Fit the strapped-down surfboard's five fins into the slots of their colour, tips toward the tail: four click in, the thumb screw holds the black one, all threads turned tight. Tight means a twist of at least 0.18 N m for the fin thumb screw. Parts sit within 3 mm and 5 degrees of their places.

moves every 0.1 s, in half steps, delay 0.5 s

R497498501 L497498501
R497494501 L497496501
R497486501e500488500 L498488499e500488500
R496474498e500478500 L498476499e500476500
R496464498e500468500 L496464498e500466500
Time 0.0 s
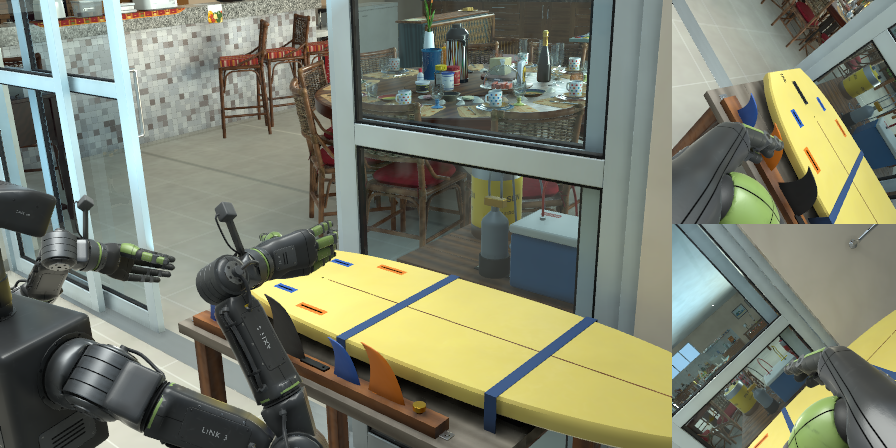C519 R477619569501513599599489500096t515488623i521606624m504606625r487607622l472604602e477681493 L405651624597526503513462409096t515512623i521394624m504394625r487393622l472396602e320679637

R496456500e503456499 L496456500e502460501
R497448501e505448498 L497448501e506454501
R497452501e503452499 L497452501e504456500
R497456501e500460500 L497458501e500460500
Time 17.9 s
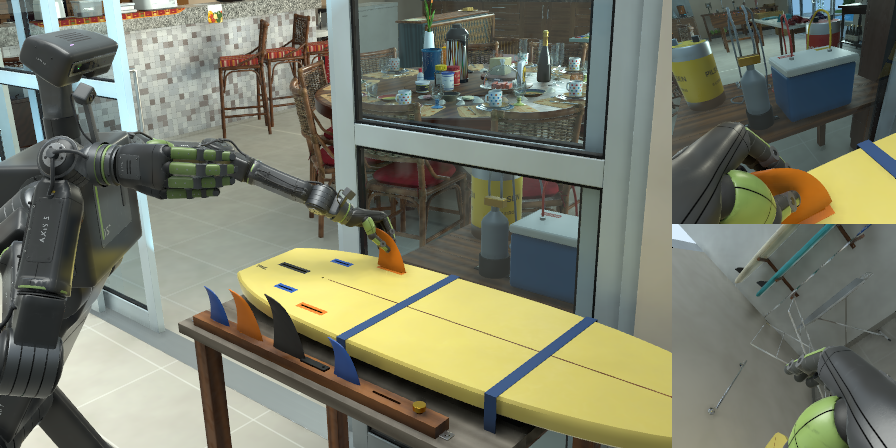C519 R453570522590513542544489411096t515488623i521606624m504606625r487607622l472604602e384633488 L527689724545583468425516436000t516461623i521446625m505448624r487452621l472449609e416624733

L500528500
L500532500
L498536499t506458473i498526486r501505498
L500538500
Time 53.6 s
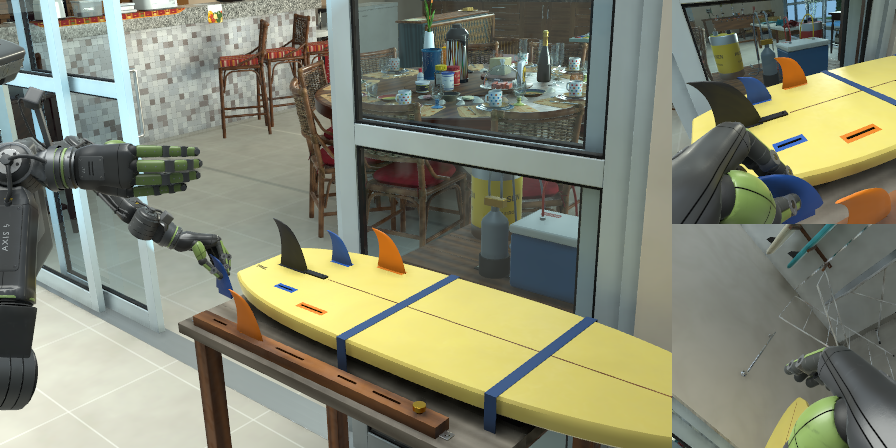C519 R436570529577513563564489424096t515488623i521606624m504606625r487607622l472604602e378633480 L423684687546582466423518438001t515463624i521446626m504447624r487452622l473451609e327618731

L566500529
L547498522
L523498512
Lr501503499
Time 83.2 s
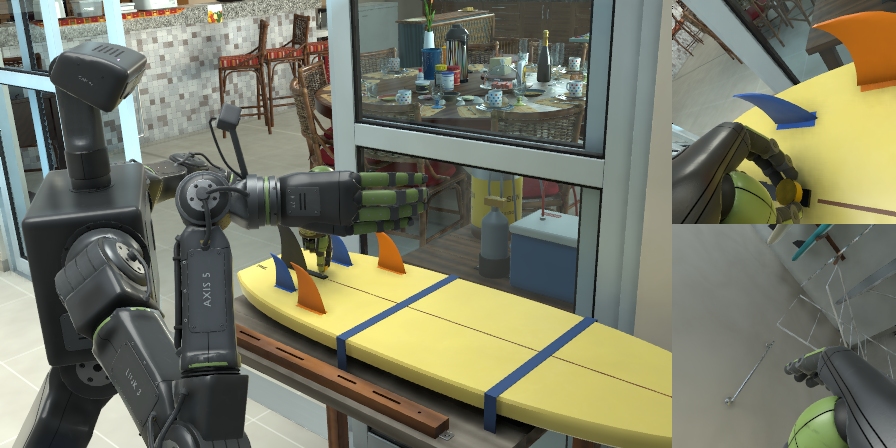C519 R512570480572513568569489428096t515488623i521606624m504606625r487607622l472604602e456633427 L483695714500600500484500401019t514471624i524438625m506436625r490457556l478458551e409618672

hold
L498498499500500500500
hold
hold
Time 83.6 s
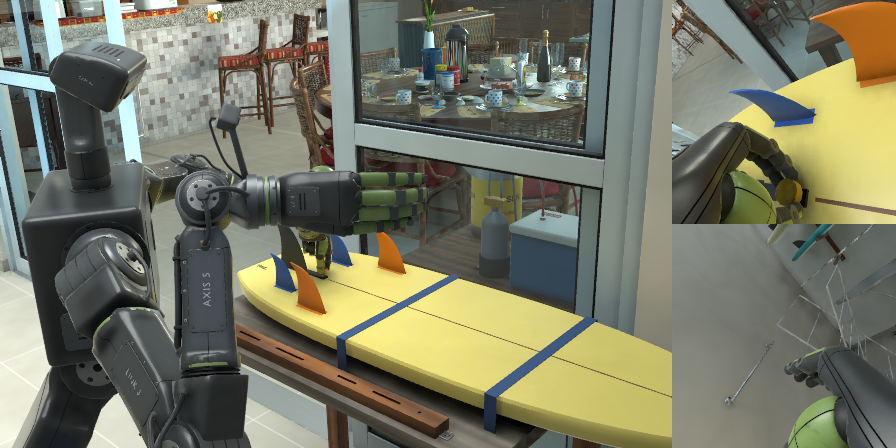C519 R512570480572513568569489428096t515488623i521606624m504606625r487607622l472604602e456633427 L483697714500600500484500401019t514471624i524438625m506436625r490457556l478458551e409618672

hold
hold
hold
L499498497500506500500
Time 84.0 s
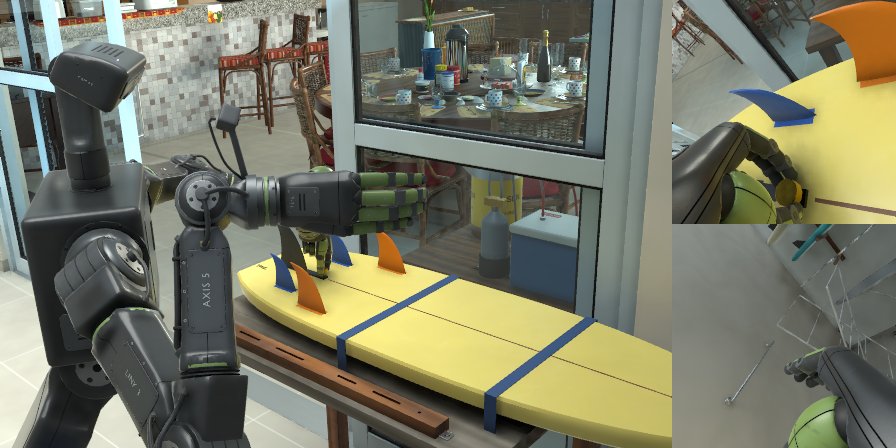C519 R512570480572513568569489428096t515488623i521606624m504606625r487607622l472604602e456633427 L483697714500600500484500401019t514471624i523438625m506436625r490457556l478458551e409619672

L499498497500532500500
L499498497500558500500
L497498496500572500500
L497498496500574500500
L499498497500566500500
L499498497500558500500
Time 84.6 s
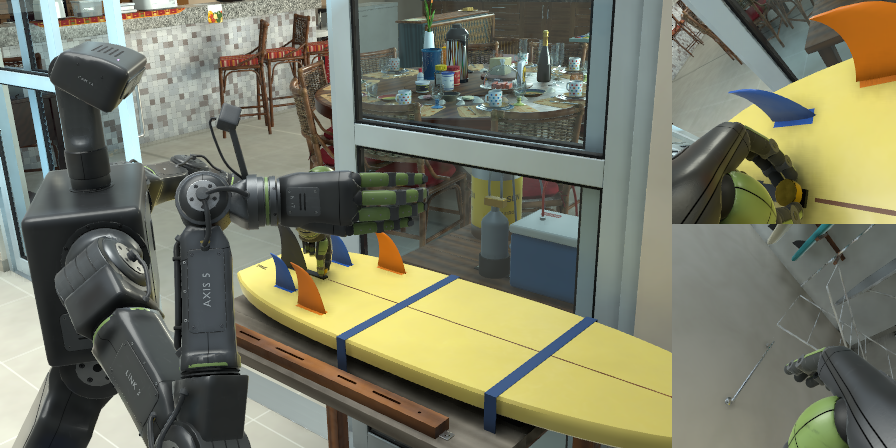C519 R512570480572513568569489428096t515488623i521606624m504606625r487607622l472604602e456633427 L483697714500600500483500402019t514471624i523438625m506436625r490457556l478458551e409619672

L499498497501548498500
L498498499501526498500
hold
L498498499500502500500
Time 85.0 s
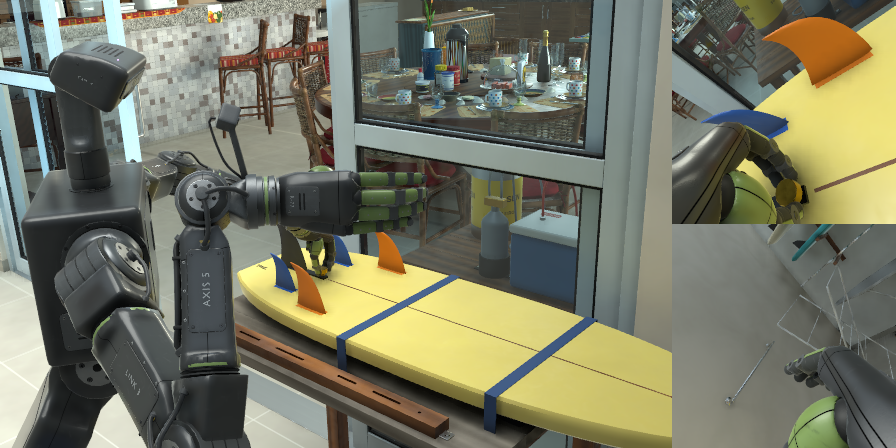C519 R511570480572513568569489428096t515488623i521606624m504606625r487607622l472604602e456633427 L483698714500600500439500421019t515471624i523438625m506436625r490457556l478458551e401616674

hold
hold
L498498504t501491498i499505499m501504499
L495496509499498502500t500499500i500501500m500501500
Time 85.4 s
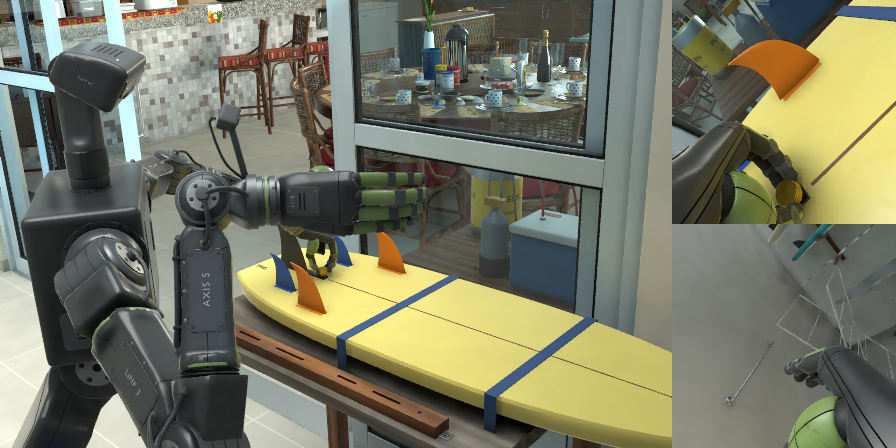C519 R512570480572513568569489428096t515488623i521606624m504606625r487607622l472604602e456633427 L483698714501600500417501444019t515472624i523438625m506437625r490457556l478458551e399616674

L492496520t500501500i500498500m500498500
L487498529t499503500i500496500m499496500
L471498517t498503499i500493500m500493500r500501501l500501501
L462498492i500493500m500494500r500500503l500500503
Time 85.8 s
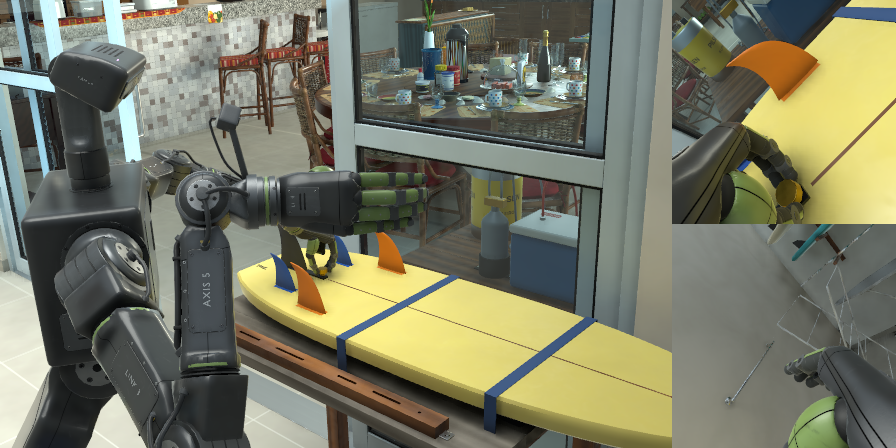C519 R512570480572513568569489428096t515488623i521606624m504606625r487607622l472604602e456633427 L483698714501600500417500445019t515472624i523438625m506437625r490457556l478458551e399616674

L479496471t500502500r500501504l500501504
L510498458r500502507l501502506
L529498448i501504499
L536498447500502500500i501508499r500500503l501501502
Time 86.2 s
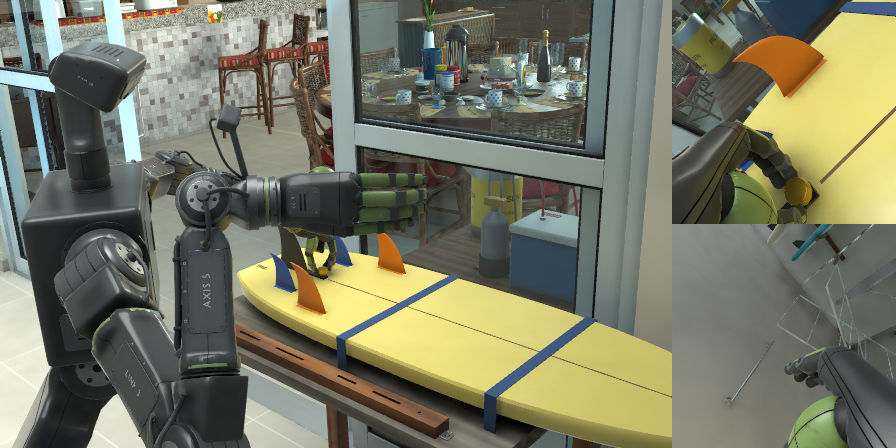C519 R512570480572513568569490428096t515488623i521606624m504606625r487607622l472604602e456633427 L482697718500600499417499444024t515475625i523436625m506436625r490457556l478458551e400616674

L537500476i501509499m501503500r500500502l501500502e535502498
L533500515i500503500m501507499r500500502e543510495
L516494540i500500501m501503500
L492500537i500498500m501501500
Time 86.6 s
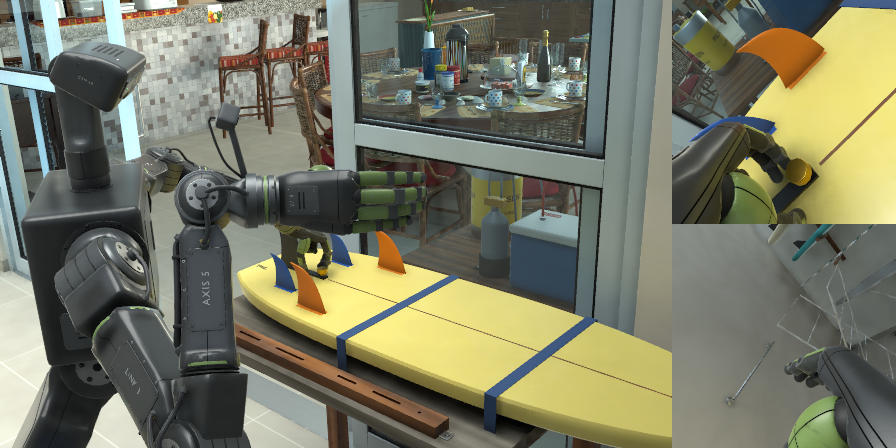C519 R511570481572513568569489428096t515488623i521606624m504606625r487607622l472604602e456633427 L478697715500600500418500443037t515478624i522422626m506430625r490458560l478459555e395614675

L482496536
L474498534m500499500
L460498513t495493499
L453498487t497494499
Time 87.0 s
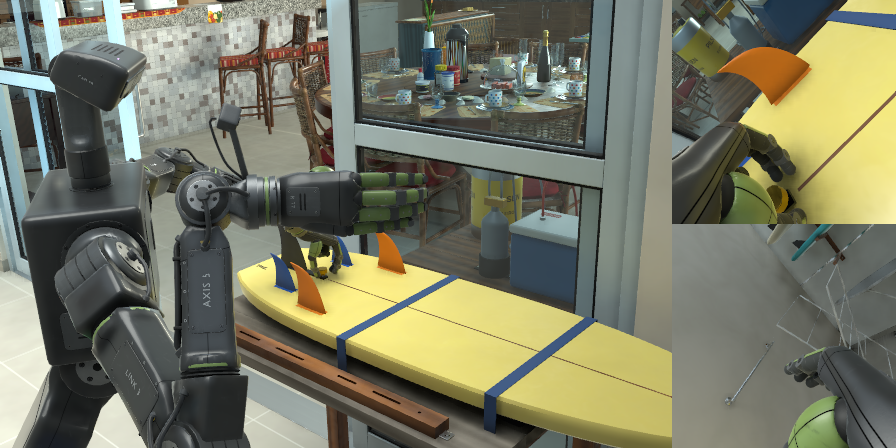C519 R512570480573513568569490428096t515488623i521606624m504606625r487607622l472604602e456633427 L486697711500600500417500444033t515478624i524431625m506429625r490459565l479460559e401615674

L474496467t500498500
L507496456t501500500
L529498448t501501500i500504500
L535500448i500510499
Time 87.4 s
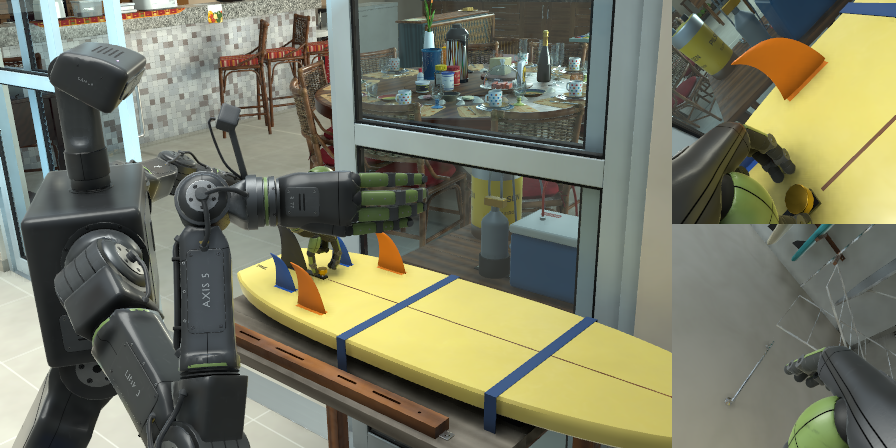C519 R511570480573513568569489428096t515488623i521606624m504606625r487607622l472604602e456632427 L483698718500600500417500444037t516481625i524429625m507430625r490459565l479460559e401617674

L536500478i500509499
L532498516i500503500m500507499
L514496539i500499500
L494498538
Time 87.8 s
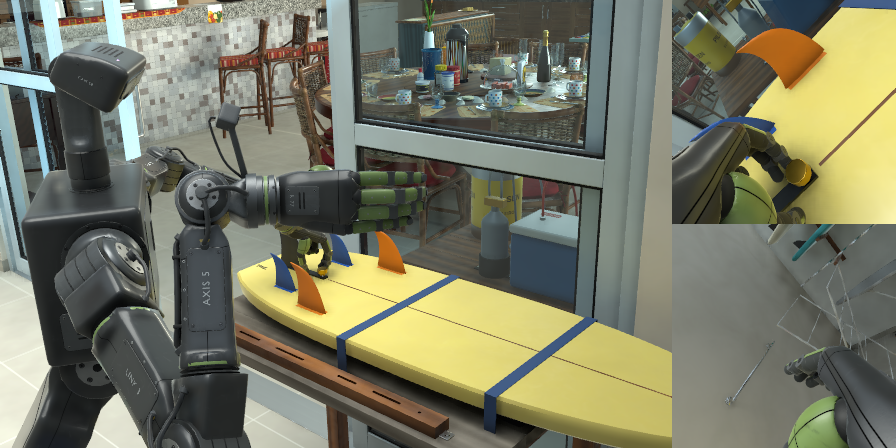C519 R511570481572513568569489428096t515488623i521606624m504606625r487607622l472604602e456633427 L478697715500600500417500444036t515476624i523421626m506429625r490459565l479460559e395614675

L482498536m500499500
L475498532t496497500m500499500
L460498513t495493499
L453498487t497494499
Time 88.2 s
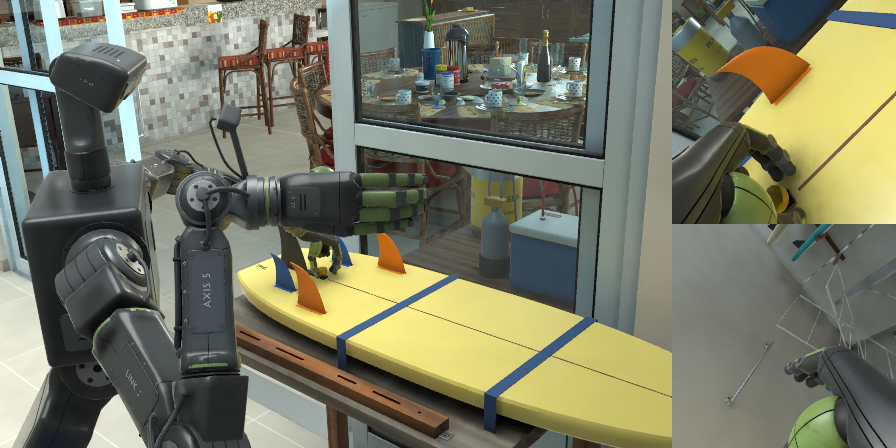C519 R512570480573513568569490428096t515488623i521606624m504606625r487607622l472604602e456633427 L485698711500600500417500444032t515477624i524431625m506429625r490459565l479460559e400616674

L474496467t500498500
L508496457t501500500
L529498448
L535500446t501501500i501509499e521500499
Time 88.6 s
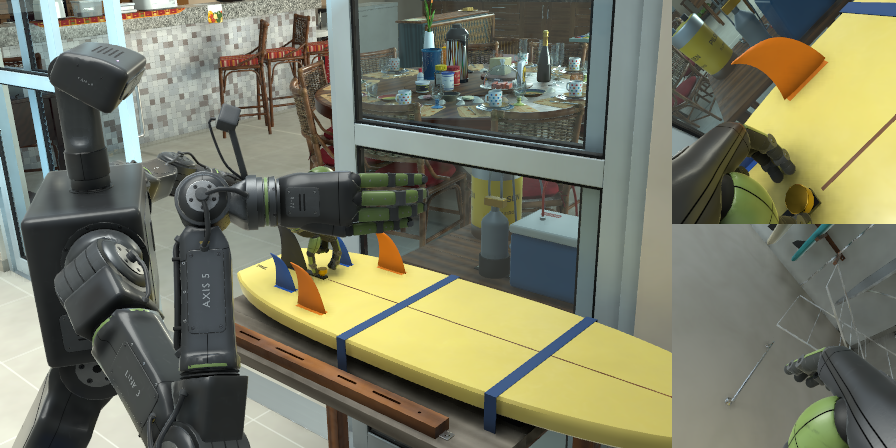C519 R512570480573513568569489428096t515488623i521606624m504606625r487607622l472604602e456633427 L483698718500600500417500444037t516481625i524430625m506429625r490459565l479460559e401617674

L536500478t500501500i500508499m501504499
L531498518i500502500m501508498
L514498539i500499500m500503499
L494496538m500501500
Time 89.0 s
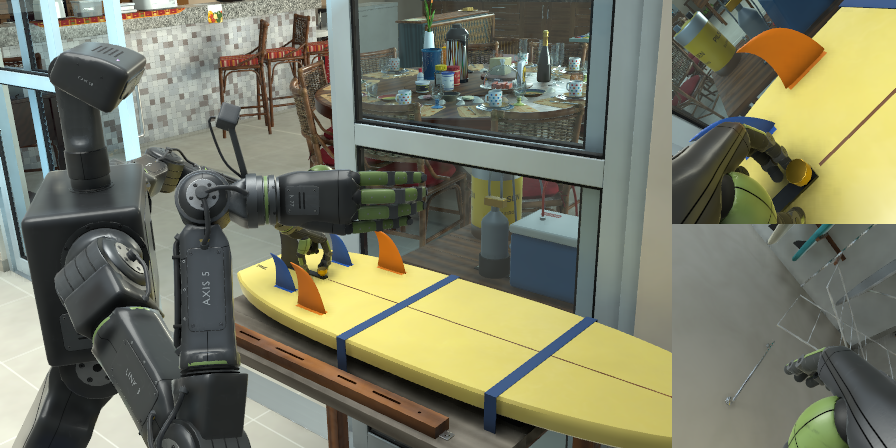C519 R511570481572513568569489428096t515488623i521606624m504606625r487607622l472604602e456633427 L478698715500600501417500444036t514476624i523422626m506429625r490459565l479460559e395614675

L483496534m500499500
L474498534t496497500
L460498513t495493499m500499500
L451498486t497494499
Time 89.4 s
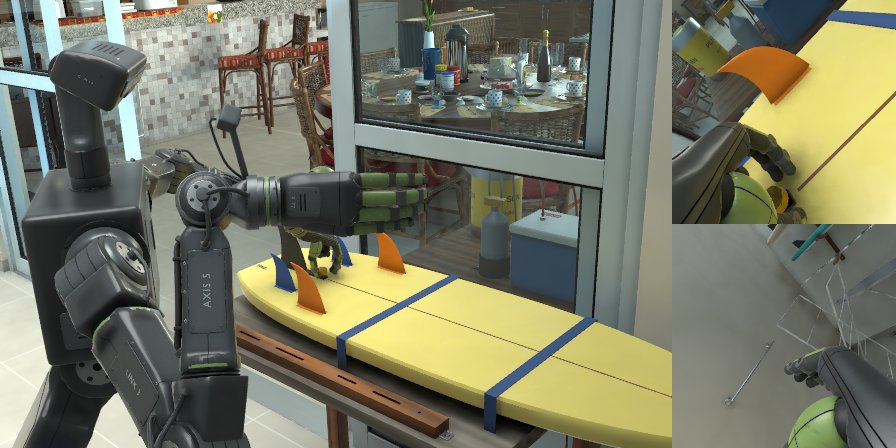C519 R512570480572513568569490428096t515488623i521606624m504606625r487607622l472604602e456633427 L485698711500600500417500444032t515477624i524431625m506429625r490459565l479460559e401616674

L474496467t500498500
L508496457t501500500
L529500448i500504500
L535500446i500509499
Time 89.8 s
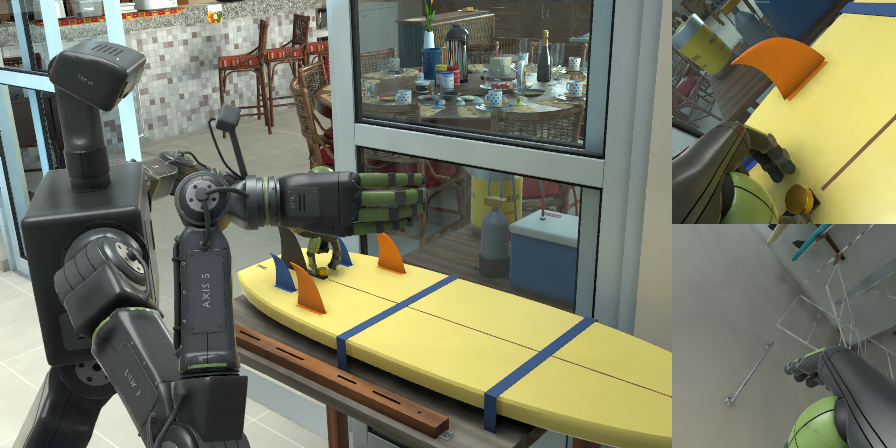C519 R511570480572513568569489428096t515488623i521606624m504606625r487607622l472604602e456633427 L483698718500600500417500444037t516481625i524429625m506429625r490459565l479460559e402617674

L536500478t500501500i500508499
L531498518i500502500m501508499
L514496539i500499500m500503499
L494498538m500501500
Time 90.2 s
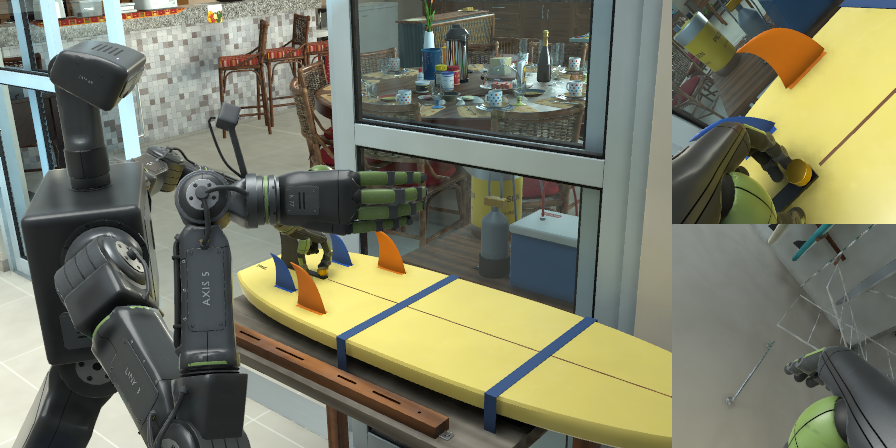C519 R511570481572513568569489428096t515488623i521606624m504606625r487607622l472604602e456633427 L478698715500600501417501444036t514476624i523422626m506429625r490459565l479460559e395614675

L483498534i500499500m500499500
L475498532t496497500
L460498513t495493499
L451498486
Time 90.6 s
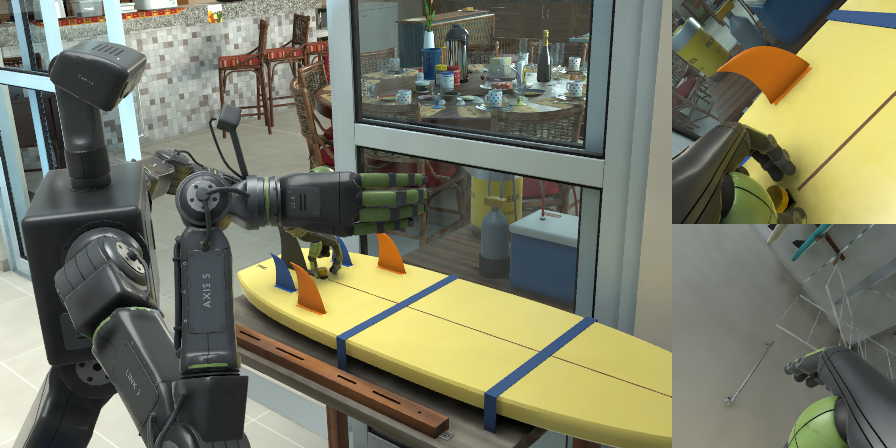C519 R512570480573513568569490428096t515488623i521606624m504606625r487607622l472604602e456633427 L485698711500600500417500444032t515477624i524431625m506429625r490459565l479460559e400616674

L474498467t500498500
L509496455t501500500
L529498448
L534498448i501509499
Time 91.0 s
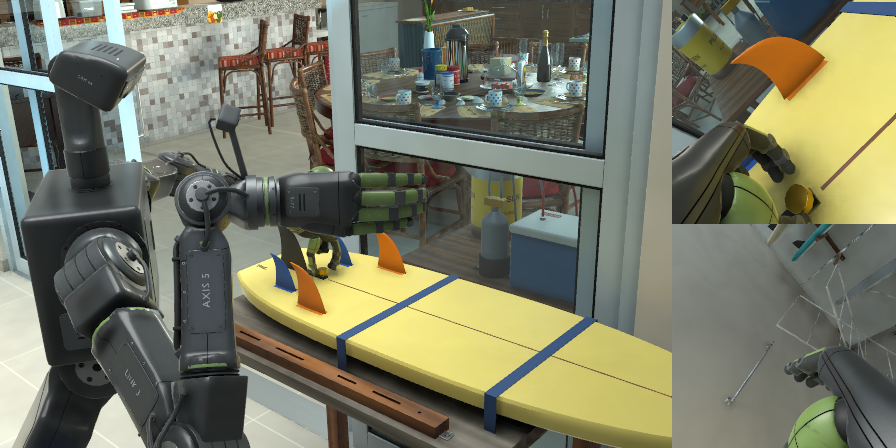C519 R512570480572513568569489428096t515488623i521606624m504606625r487607622l472604602e456633427 L483698718500600500417500444037t516481625i524429625m506429625r490459565l479460559e401617674

L529500474t500501500i500509499e523502498
L519500507i500502500m500508499
L508496520
Li500498500m500501500
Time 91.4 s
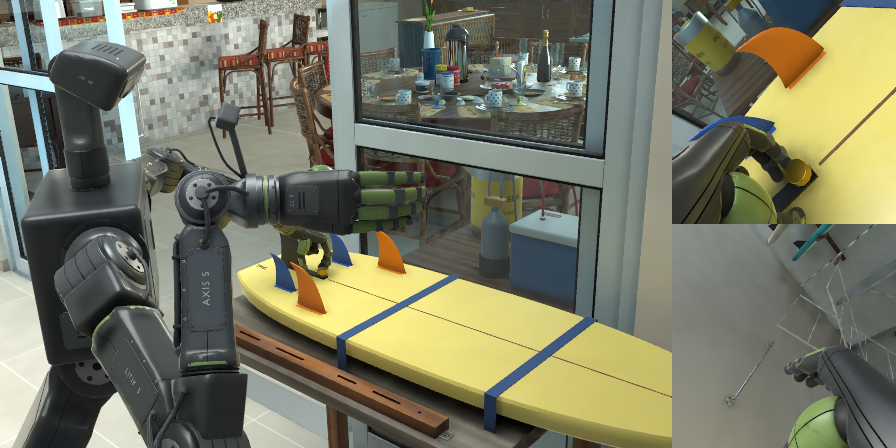C519 R511570481572513568569489428096t515488623i521606624m504606625r487607622l472604602e456633427 L478698715500600501417501444036t515476624i523422626m506429625r490459565l479460559e395614675

L499498502
Lm500499500
L500496500
L502496514
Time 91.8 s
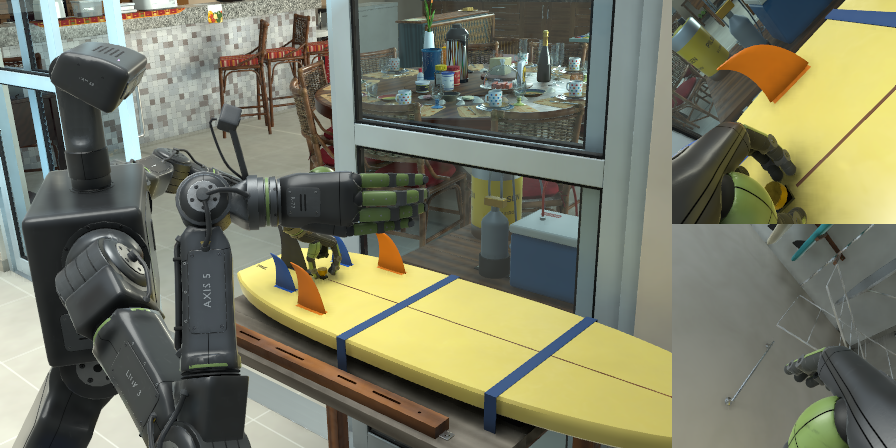C519 R512570480573513568569489428096t515488623i521606624m504606625r487607622l472604602e456633427 L484698710500600500417500444033t515477624i524431625m506428625r490459565l479460559e399615674

L501496530
L493496535
L481496533t499497500
L461498514t497494499
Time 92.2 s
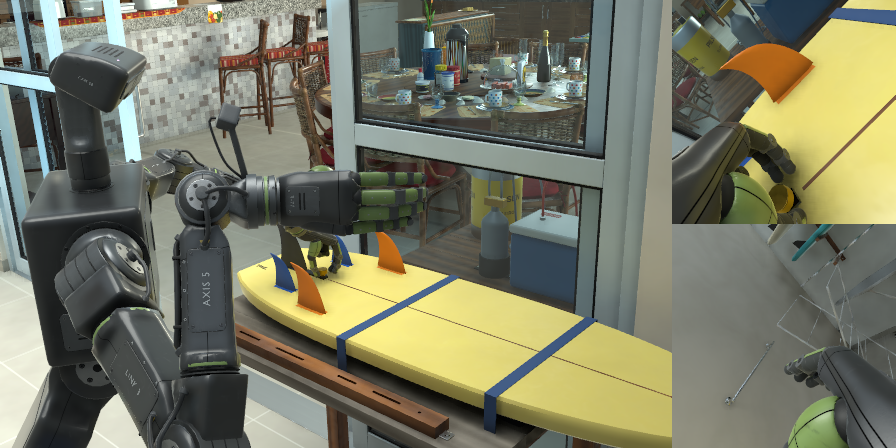C519 R512570480573513568569489428096t515488623i521606624m504606625r487607622l472604602e456633427 L484698712500600500417500444033t515477624i524429625m506430625r490459565l479460559e400615674

L450498488t498494499
L473496468t500498500
L507496456t501500500
L529498448t501501500i500504500
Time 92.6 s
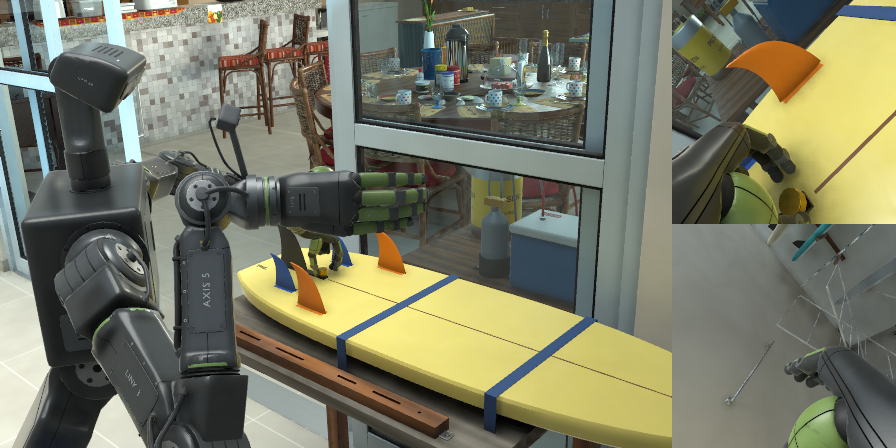C519 R512570480572513568569489428096t515488623i521606624m504606625r487607622l472604602e456633427 L485698716500600500417500444037t517481625i524429625m506429625r490459565l479460559e402616674

L535500448t500501500i500509499
L536500478i499509499
L532498516i500502500m501507499
L515496537i500499500
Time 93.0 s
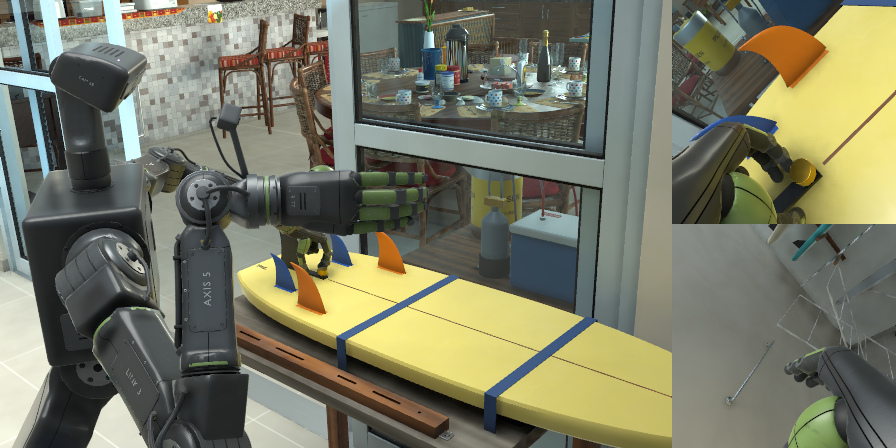C519 R511570481572513568569489428096t515488623i521606624m504606625r487607622l472604602e456633427 L477698717500600500417500444034t514476624i524426626m506429625r490459565l479460559e395614675

L495498536m500501500
L482498536m500499500
L474498534
L460498513t495493499
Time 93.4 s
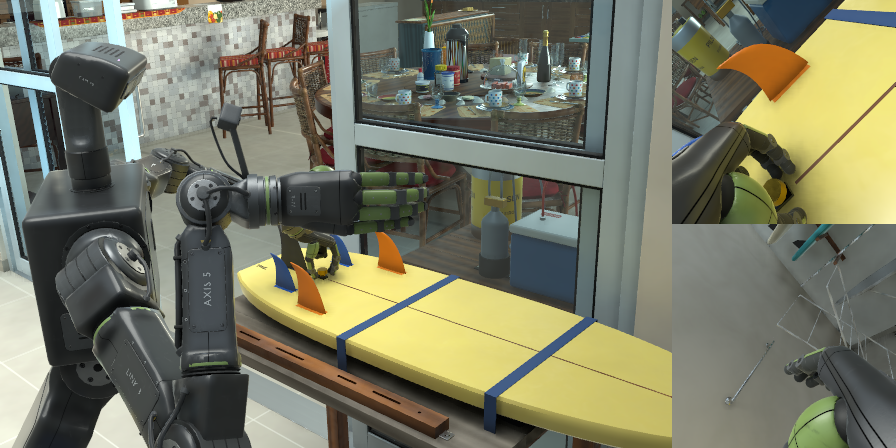C519 R512570481572514568569489428096t515488623i521606624m504606625r487607622l472604602e456633427 L483698709500600500417500444035t515477624i524429625m506425626r490459565l479460559e398615674

L451500486
L474498467t500498500
L508496457t501500500
L529498448
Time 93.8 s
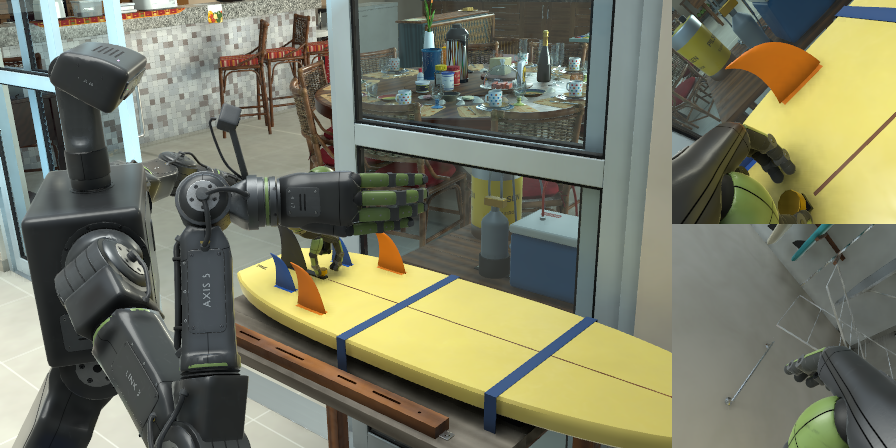C519 R512570480573513568569489428096t515488623i521606624m504606625r487607622l472604602e456633427 L485698716500600499417499444038t519483625i524429625m506430625r490459565l479460559e402617674

L535498448i501509499e521498499
L536498478i500509499e535502498
L532498516i500502500m500508498e543512495
L513498536i500499500m500503499e525516495
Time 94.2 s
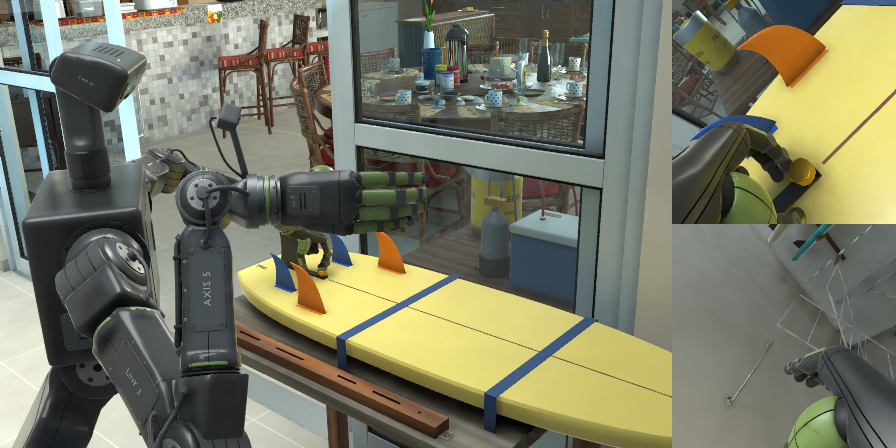C519 R512570481572513568569489428096t515488623i521606624m504606625r487607622l472604602e456633427 L477698717500600500417500444034t514476624i523425626m506429625r490459565l479460559e395614675

L494498538m500501500e513510497
L482498536
L474496534t496498500
L460498513t494494499m500499500
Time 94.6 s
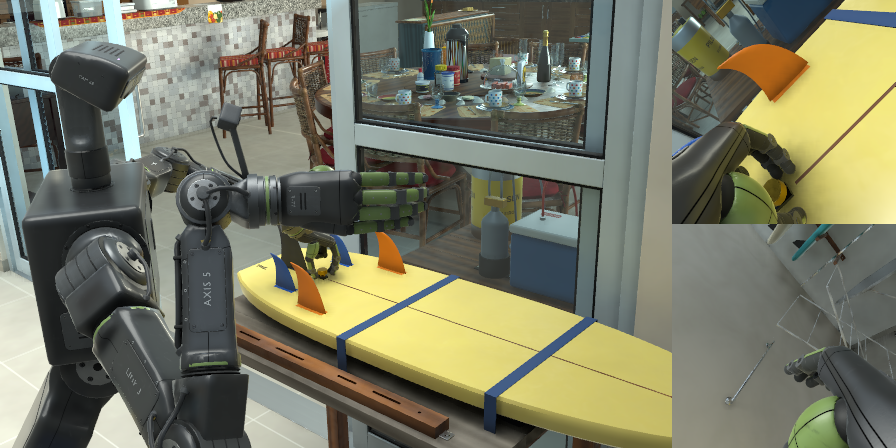C519 R512570480572513568569490428096t515488623i521606624m504606625r487607622l472604602e456633427 L484698710500600500417500444033t515477624i524430625m506427626r490459565l479460559e399614674

L453498487t496494499
L474498467t499498500
L509496455t501500500
L529498448i500504500
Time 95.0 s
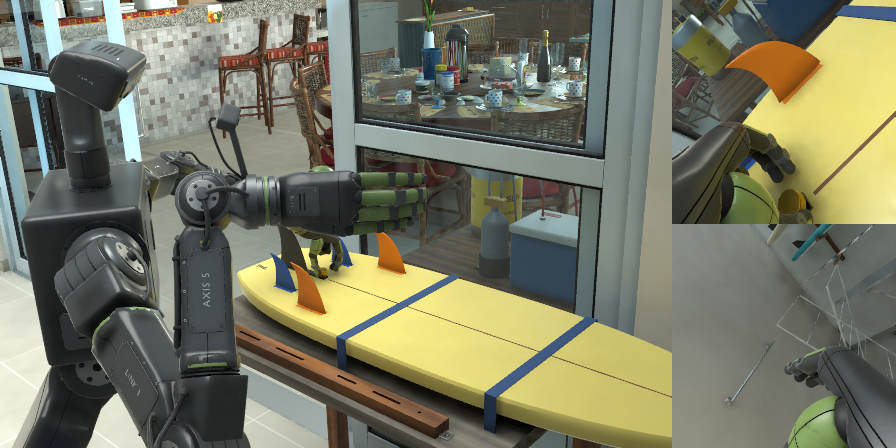C519 R512570480573513568569489428096t515488623i521606624m504606625r487607622l472604602e456633427 L484698716500600500417499444038t520482625i524429625m506430625r490459565l479460559e402616674

L536498447i500509499
L536500478i500509499m501504499
L532498516i500503500m501508499
L514496539i500499500
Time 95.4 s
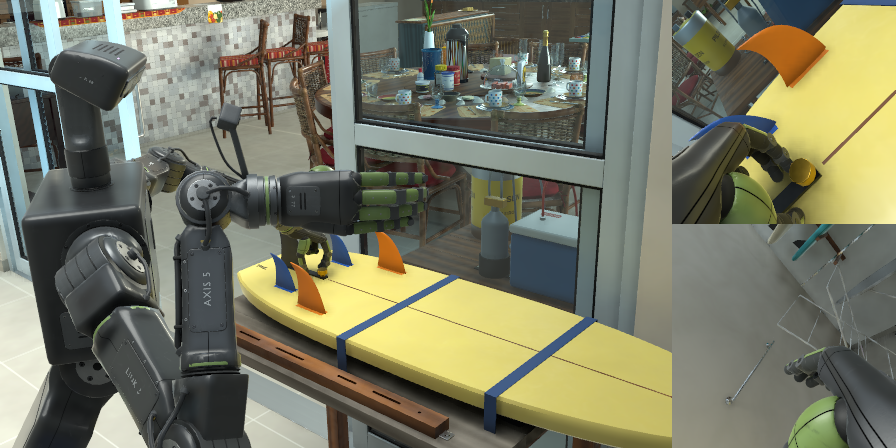C519 R512570481572513568569489428096t515488623i521606624m504606625r487607622l472604602e456633427 L477698717500600500417500444034t514476624i524425626m506429625r490459565l479460559e395614675

L494498538m500501500
L482498536m500499500
L474498534
L460498513t494494499
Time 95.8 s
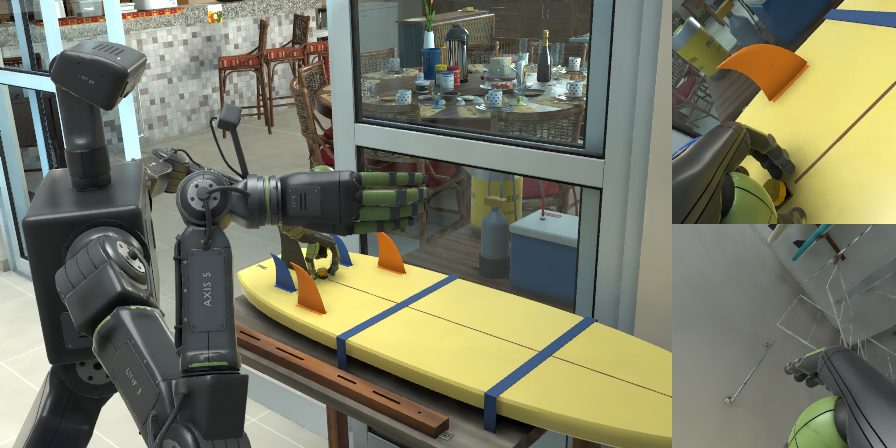C519 R512570480573513568569489428096t515488623i521606624m504606625r487607622l472604602e456633427 L484698709500600500417500444033t515477624i524430625m506427625r490459565l479460559e398615674

L453500487t497494499
L474498467t499499500
L509496455t501500500
L529498448
